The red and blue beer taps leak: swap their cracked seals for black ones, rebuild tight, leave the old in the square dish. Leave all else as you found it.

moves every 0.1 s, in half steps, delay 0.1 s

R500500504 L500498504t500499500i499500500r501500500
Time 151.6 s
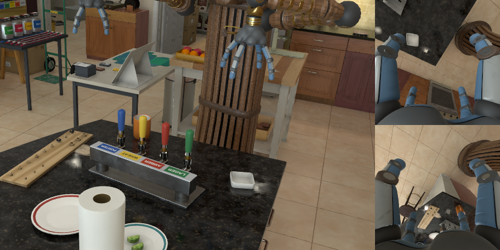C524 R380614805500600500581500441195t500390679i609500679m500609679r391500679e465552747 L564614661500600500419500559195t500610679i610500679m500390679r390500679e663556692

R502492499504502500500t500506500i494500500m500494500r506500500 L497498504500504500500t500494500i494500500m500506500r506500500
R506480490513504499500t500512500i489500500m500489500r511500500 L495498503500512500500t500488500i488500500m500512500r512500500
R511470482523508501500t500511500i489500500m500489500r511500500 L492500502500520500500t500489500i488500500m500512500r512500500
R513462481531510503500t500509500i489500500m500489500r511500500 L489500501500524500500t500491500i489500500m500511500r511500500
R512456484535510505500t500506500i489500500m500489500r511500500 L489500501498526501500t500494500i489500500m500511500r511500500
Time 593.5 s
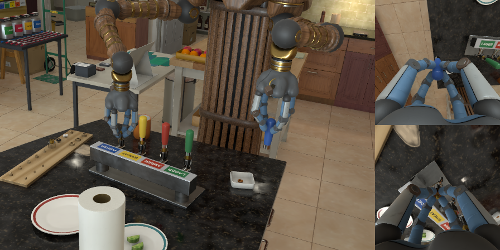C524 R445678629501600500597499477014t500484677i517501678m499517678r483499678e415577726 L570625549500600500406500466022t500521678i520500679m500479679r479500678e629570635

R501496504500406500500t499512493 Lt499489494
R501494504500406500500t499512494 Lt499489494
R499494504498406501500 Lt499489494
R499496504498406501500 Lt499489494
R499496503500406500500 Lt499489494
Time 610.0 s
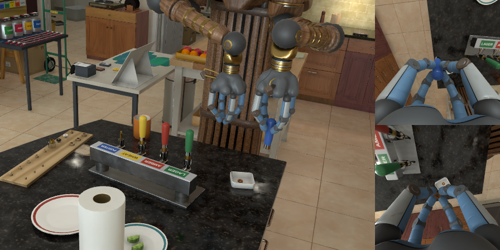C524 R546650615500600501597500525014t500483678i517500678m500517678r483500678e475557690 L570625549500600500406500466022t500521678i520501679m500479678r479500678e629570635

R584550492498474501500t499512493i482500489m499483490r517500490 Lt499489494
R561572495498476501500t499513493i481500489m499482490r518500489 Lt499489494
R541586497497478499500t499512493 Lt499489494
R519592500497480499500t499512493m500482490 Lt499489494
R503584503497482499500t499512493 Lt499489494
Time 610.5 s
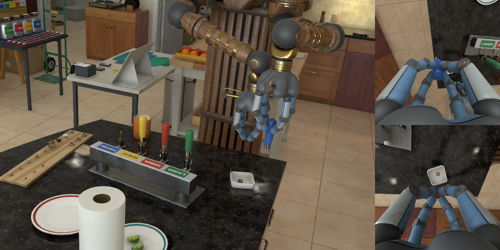C524 R567666612500600501588500548014t500484678i517500678m500517678r483500678e494570685 L570625549500600500406500466022t500521678i520501679m500479678r479500678e629569635

R497566503497484499500t499512493 Lt499489494
R495546504497486499500t499512493 Lt499489494
R497526505t499512493 Lt499489494
R497510505500498500500t499508495i488500493m500488493r513500493 Lt499489494
R499502503t499508495 Lt499489494
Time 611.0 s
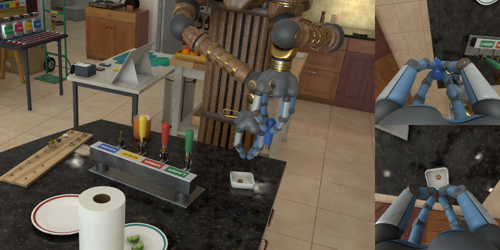C524 R567683612500600500580500560014t500484678i517500678m500517678r483500678e496580684 L570625549500600500406500466022t500521678i520501679m500479678r479500678e629569635

Rt499508495 Lt499489494
Rt499508495 Lt499489494
Rt499508495 Lt499489494
Rt499508496 Lt499489494
R499498504t499508496 Lt499489494
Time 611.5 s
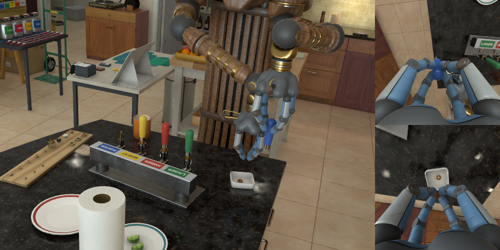C524 R567683612500600500580500560014t500483677i517500678m500517678r483500678e497581684 L570625549500600500406500466022t500521678i520501679m500479678r479500678e629569635

Rt499508496 Lt499489494
Rt499509495 Lt499489494
R499502503500498500500t499509495 Lt499489494
R499518503498492501500t499509495 Lt499489494
R501538502498488501500t499509496m501488494 Lt499489494
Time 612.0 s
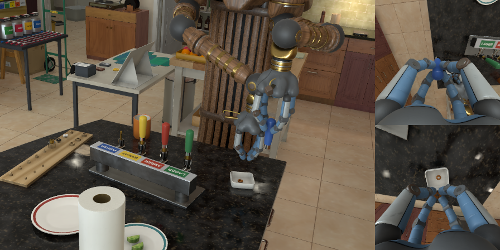C524 R568684612500600500580500560014t500483678i517500678m500517678r483500678e497581684 L570625549500600500406500466022t500521678i520501679m500479678r479500678e629569635

R502558499500486500500t499509496 Lt499489494
R499568498500486500500t499508495 Lt499489494
R499568503500490500500t499509495i486500493m500487493 Lt499489494
R499560503497492499500t499510494i484500491m499484491r515499491 Lt499489494
R499546504t499511494i482500490m499482490r517499490 Lt499489494
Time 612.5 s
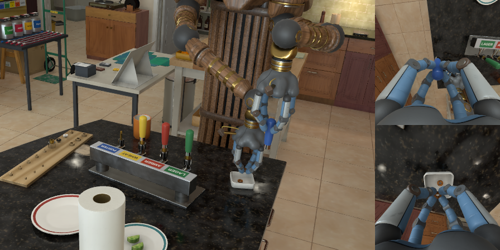C524 R568699611500600501572500569014t500484677i517500678m501517678r483500678e502592684 L570625549500600500406500466022t500521678i520501679m500479678r479500678e629569635

R497532505t499510494i484500491m500484491r515499491 Lt499489494
R499520503t499509496i486500493m500487493r513500493 Lt499489494m499516491
R499512504t499508495i488500493m500488493 Lt499488494
R499504504t499508495 Lt499488494
Rt499508495r512500493 Lt499489494
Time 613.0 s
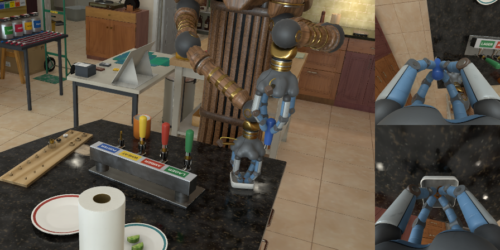C524 R568709611500600500571500571014t500483678i517500678m500517678r484500678e504598685 L570625549500600500406500466022t500521678i520501679m500479678r479500678e629569635

Rt499508495 Lt499488494
Rt499508496 Lt499488493
Rt499508496 Lt499488493
Rt499508496 Lt499488493
Rt499509496 Lt499489494
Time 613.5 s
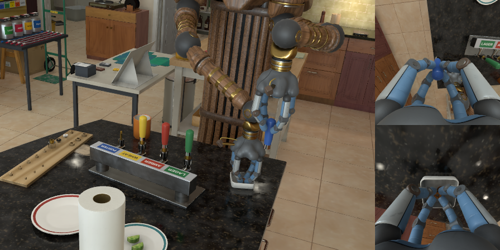C524 R568709611500600500571500571014t500483678i517499678m500517678r483499678e504598685 L570625549500600500406500466022t500521678i520501679m500479678r479500678e629569635

Rt499509496 Lt499489494
Rt499509495 Lt499489494
Rt499509495 Lt499489494
Rt499509495 Lt499489494i485500492
Rt499508496i488501494r512500494 Lt499489494
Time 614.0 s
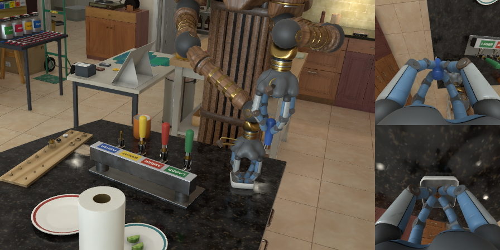C524 R568709611500600500571500571014t500483678i517500678m500517678r483500678e504598685 L570625549500600500406500466022t500521678i520501679m500479678r479500678e629569635

R497496505t499504498i494500497m500494497r506500497 Lt499489494
R497494505t500499500i500499500m500500501r499500500 Lt499489494
Ri501500500m500501500 Lt499489494
R499496503t500499500i502500500m500501500r499500500 Lt499489494
Rt500498499i502500499m500502499r498500499 Lt499489494
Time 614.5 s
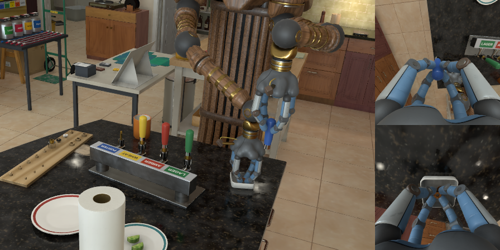C524 R568708611500600499571500571017t500482678i518499679m500518679r482500678e503597685 L570625549500600500406500466022t500521678i520500679m500479678r479500678e629569635

R499496504t500497499i503500499m500503499r497500499 Lt499489494
R499492504t500493500i506500500m500507500r494500500 Lt499489494
R499488503m500506501r494500501 Lt499489494
R499476503500498500500t500496501 Lt499489494
R499462504500496500500 Lt499489494
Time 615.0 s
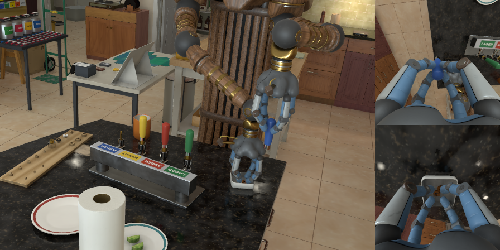C524 R568707611500600499571500571029t500475678i524499678m500524678r476500678e503597685 L570625549500600500406500466022t500521678i520500679m500479678r479500678e629569635

R499450504500494500500i501501501 Lt499489494
R499440504500492500500 Lt499489494
R499424504500492500500 Lt499489494
R497406505500492500500 Lt499489494
R499396504502492499500 Lt499489494
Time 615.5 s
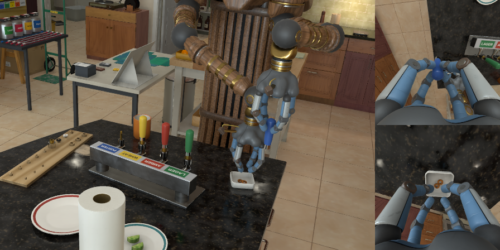C524 R568693611500600499566501575032t500474679i526500679m500525678r474500679e499587684 L570625549500600500406500466022t500521678i520500679m500479678r479500678e629569635

R499392504503492501500 Lt499489494
R497390503501494502500r499500500 Lt499489494
R495390504500494500500 Lt499489494
R482398508 Lt499489494
R464408514502498499500 Lt499489494
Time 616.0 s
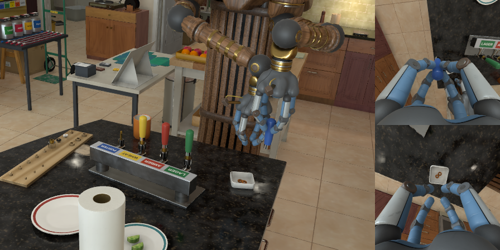C524 R567664611500600499561501579032t500474679i526500679m500525678r474500679e494570685 L570625549500600500406500466022t500521678i520500679m500479678r479500678e629569635

R439428520502500499500 Lt499489494
R420450526502504499500 Lt499489494
R404472529502506499500 Lt499489494
R397488531502508499500 Lt499489494
R395496532500508500500 Lt499489494
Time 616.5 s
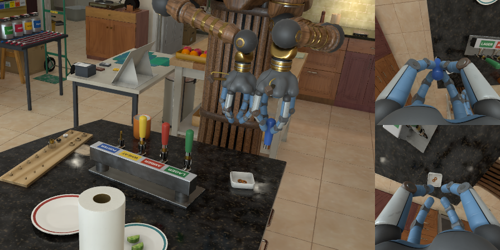C524 R550647616500600499562501578032t500474679i526500679m500525678r474500679e475558690 L570625549500600500406500466022t500521678i520500679m500479678r479500678e629569635

R395498532500508500500 Lt499489494
R395500532503508501500 Lt499489494
R397498531503508501500 Lt499489494
R397498533502508499500 Lt499489494
R395498534502508499500 Lt499489494
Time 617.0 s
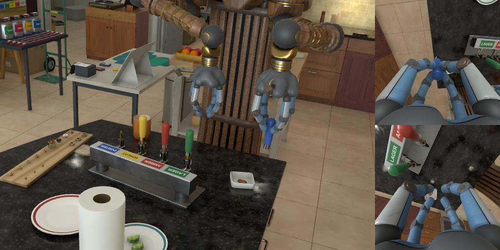C524 R521646624500600499568501573032t500474679i526500679m500525678r474500679e451552700 L570625549500600500406500466022t500521678i520500679m500479678r479500678e629570635

R393498532500508500500 Lt499489494
R395498532500508500500 Lt499489494
R395498532501508502500 Lt499489494
R395498532503508501500 Lt499489494
R397498531502506499500 Lt499489494
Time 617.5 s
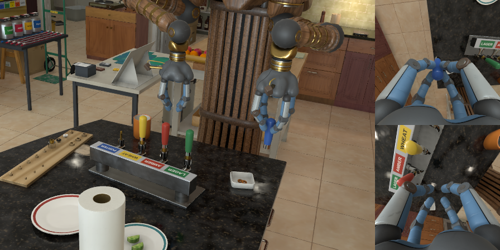C524 R492646632500600499574501568032t500474679i526500679m500525678r474500679e431549715 L570625549500600500406500466022t500521678i520500679m500479678r479500678e629570635

R397500531500506500500 Lt499489494i484501492
R395500534501508502500 Lt499489494
R395498534501508502500 Lt499489494
R395498532500508500500 Lt499489494m499516492
R395498532500508500500 Lt499488494
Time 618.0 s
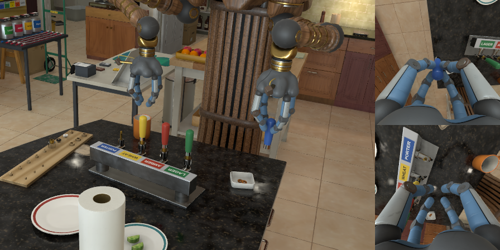C524 R463646641500600500578500562032t500474679i526500679m500525678r474500679e417548731 L570625549500600500406500466022t500521678i520501679m500479678r479500678e629570635

R395498532500508500500 Lt499489494
R397498531500508500500 Lt499489494
R397498531500508500500 Lt499489494
R397498531501508502500 Lt499489494
R397498531501508502500 Lt499489494
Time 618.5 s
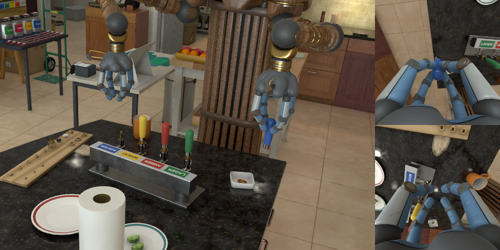C524 R434646648501600499583500556032t500474679i526500679m500525678r474500679e407548747 L570625549500600500406500466022t500521678i520501679m500479679r479500678e629570635

R397500533500508500500 Lt499489494
R397500533500508500500 Lt499489494
R397498533501508502500 Lt499489494
R397498531501508502500 Lt499489494
R398500531500508500500 Lt499489494
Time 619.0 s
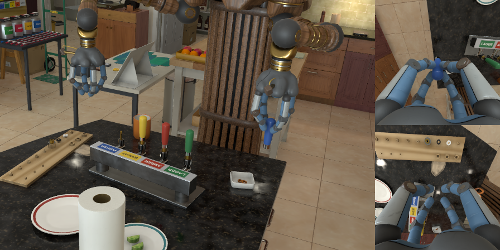C524 R405646657501600500587500550032t500474679i526500679m500525678r474500679e401550759 L570625549500600500406500466022t500521678i520501679m500479679r479500678e629570635

R400506530500508500500 Lt499489494r517500490
R404516529499506503500 Lt499489494
R418538526499504503500 Lt499489494m499516491
R435558521 Lt499489494r518500490
R458580513501500502500 Lt499489494
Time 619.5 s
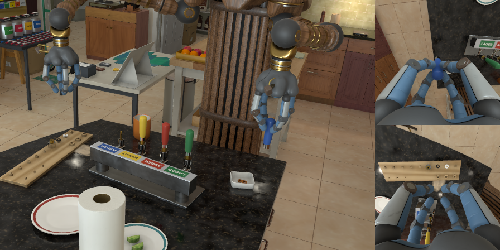C524 R378651664501600499590499544032t500474679i526500679m500525678r474500679e397557766 L569625549500600500406500466022t500521678i520501679m500479679r478500678e629570635

R481596506501496502500 Lt499489494
R497604503499494503500 Lt499489494
R503606501499494503500 Lt499489494
R503600503499492503500 Lt499489494
R503592503499492503500 Lt499488494
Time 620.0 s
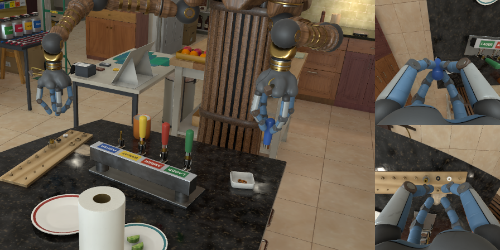C524 R371677666501600500588499547032t500474679i526500679m500525678r474500679e395573763 L569625549500600500406500466022t500521678i520501679m500479678r478500678e629570635

R504574501500492500500 Lt499488494
R504554501500492500500 Lt499489494
R503534501 Lt499489494
R503518503 Lt499488494
R503504501 Lt499488494
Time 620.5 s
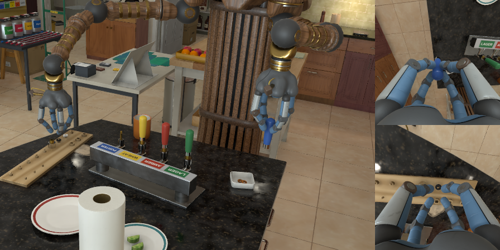C524 R372696666501600500585499553032t500474679i526500679m500525678r474500679e396585760 L569625549500600500406500466022t500521678i520501679m500479678r478500678e629570635

R503500501 Lt499488494
Lt499488494
Lt499488494
Lt499488494
Lt499488494
Lt499488494r517500491
Lt499488494
Lt499488493
Lt499488493r518500490
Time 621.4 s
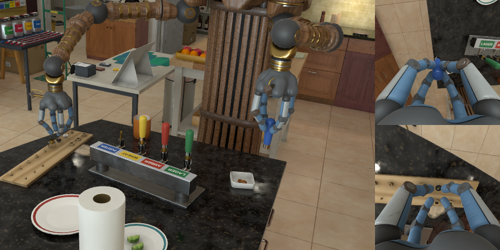C524 R372697666500600500585500553032t500474679i526500679m500525678r474500679e396585760 L569625549500600500406500466022t500521678i520501679m500479678r478500678e629570635

Lt499488493
R504498501 Lt499489494
Lt499489494
Lt499488494
Lt499488494
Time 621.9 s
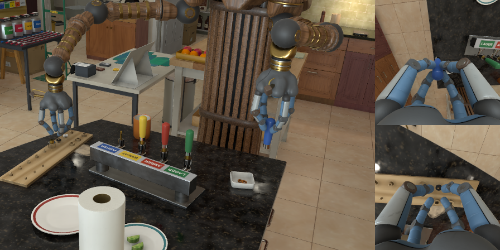C524 R372697665500600500585500553032t500474679i526500679m500525678r474500679e396585760 L569625549500600500406500466022t500521678i520501679m500479678r478500678e629570635

Lt499488494
R501500502 Lt499488493
R504508505 Lt499488493
R504516507 Lt499488494
R502526508 Lt499489494r517500491
R502530506 Lt498489494
R503528503 Lt498488493i484500491r518500490
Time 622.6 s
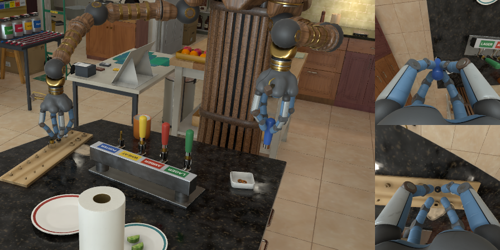C524 R372701666500600500585500553032t500474679i526500679m500525678r474500679e396587760 L569625549500600500406500466022t500521678i520501679m500479678r478500678e629570635

R503522501 Lt498488493
R503516501 Lt498488494
R503510501 Lt498489494r517500491
R503504501 Lt498489494
Lt498488494
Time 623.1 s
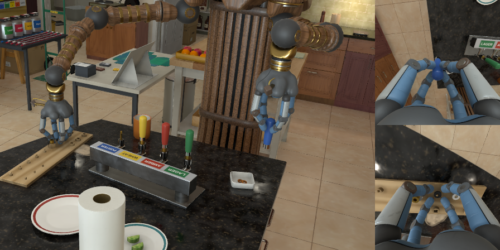C524 R372708666501600500585499553032t500474679i526500679m500525678r474500679e397591758 L569625549500600500406500466022t500521678i520500679m500479678r478500678e629570635

Lt498488494
Lt498488494
Rt500503500i496500500m500497500r503500500 Lt498488494
Rt500505500i495500500m500496500r504500500 Lt498488494
Ri494500500m500496500r504500500 Lt498488494
Rt500505500i493500499m500495500r505500500 Lt498488494i484501492
R503500501t500505500i493500499m500495500r505500500 Lt498488494m500516492
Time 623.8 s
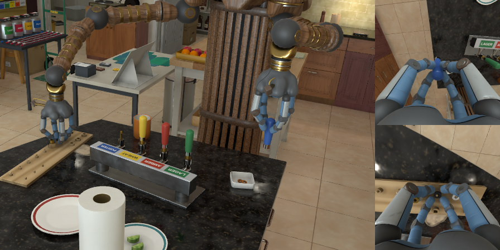C524 R372708666500600500585500553025t500478679i523500680m500522679r477500679e397591758 L569625549500600500406500466022t500521678i520500679m500479678r478500678e629570635

Rt500505500i494500499m500495500r505500500 Lt498488493
Rt500503500i494500500m500498500r505500500 Lt498488493i484501491r518500490
Rt500501499i497500499m500497499r502500499 Lt498488493
Rt500505496i492500495m500491495r507500495 Lt498489493
Rt500509495i487500492m500486492r513500492 Lt498489494r517500491
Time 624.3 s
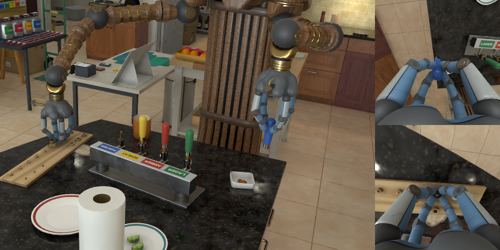C524 R372707666500600500585500553018t500482680i518500680m500519680r481500680e397591758 L569625549500600500406500466022t500520678i520500679m500479679r478500678e629570635

R503498501t500510495i485500491m500484491r514500492 Lt498489494
R501486504m499486492 Lt498489494
R503472503499498503500 Lt498489494
R510458499499494503500 Lt498489494
R524450490500488500500t500509495 Lt498489494
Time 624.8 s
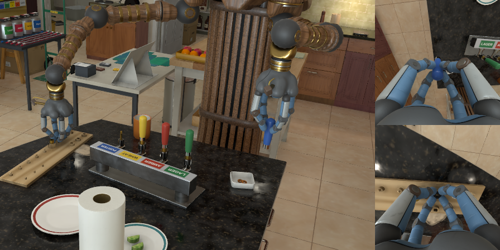C524 R372705666500600500584500554015t500483678i517500678m501517678r482500678e397589759 L569625549500600500406500466022t500521678i520500679m500479679r478500678e629570635

R542442480500484500500 Lt498489494
R560438472500480500500 Lt498489494
R572440464502478499500 Lt498489494
R580444462501476497500 Lt498489494
R584446460499474498500 Lt498489494
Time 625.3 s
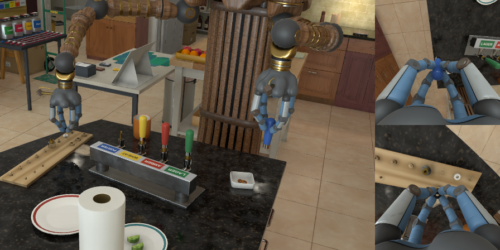C524 R385690660499600500575501566014t500483678i517499678m501517678r482500678e397579757 L569625549500600500406500466022t500521678i520500679m500479679r478500678e629570635

R584446460500474500500i486502492m498487493r512498493 Lt498489494m500517491
R584448460500476500500 Lt498489494
R582448461502476499500 Lt498489494
R582446461501476497500 Lt498489494
R584448460499474498500 Lt498489494
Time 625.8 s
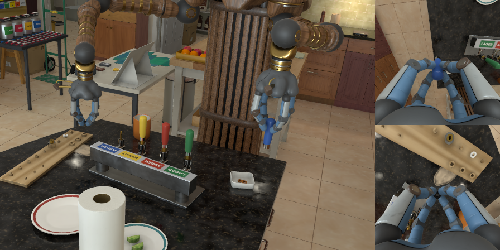C524 R408676649499600500557501582015t500483678i516500678m500517678r482499678e401570748 L570625549500600500406500466022t500521678i520500679m500479679r478500678e629570635

R582448461500474500500 Lt498489494
R584448460500476500500 Lt498489494
R584450460500476500500 Lt498489494
R580454462500476500500 Lt498489494
R571466467499476498500 Lt498489494
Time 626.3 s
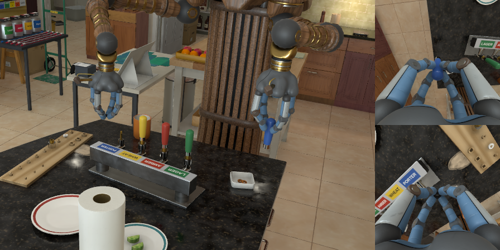C524 R431662637499600500535501594015t500483678i516500678m500517678r482499678e409563736 L570625549500600500406500466022t500521678i520500679m500479679r478500678e629570635

R560482472499480498500 Lt498489494
R540506481500484500500 Lt498489494
R524524490500486500500 Lt498489494
R510536499499490498500 Lt498489494
R501538504499492498500 Lt498489494
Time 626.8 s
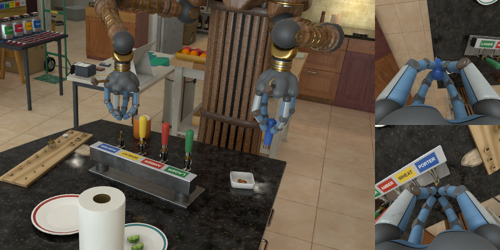C524 R445660629499600500517500598015t500483678i516500678m500517678r482499678e415563727 L570625549500600500406500466022t500521678i520500679m500479679r478500678e629570635

R497524503 Lt498489494
R499510503 Lt498489494
R501504504 Lt498489494
Lt498489495
R499500504 Lt498489495
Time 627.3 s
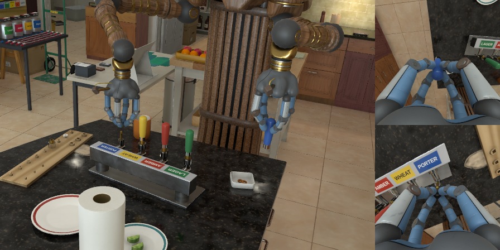C524 R445666629500600500514500599015t500483678i516500678m500517678r482499678e415567727 L570625549500600500406500466022t500521678i520500679m500479679r478500678e629570635

Lt498489494r518500491
Lt498489494
Lt498489494r518500490
Lt498489494
Lt498489494
Rt500510495i487500493m500487493r512500494 Lt498489494r517500491
